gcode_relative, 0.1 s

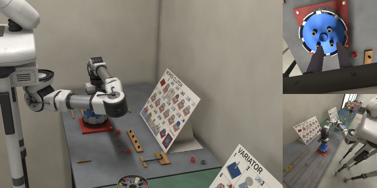R 518 143 124, 1 1 -100, 100 4 1, 29. Base. Camera 229 -1472 903, 28 87 -40, 95 -30 3

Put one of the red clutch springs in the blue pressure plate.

G91 G1 X14.4 Y-17.9 Z-7.6 A-0.2 B0.2 C4.4 S29.0
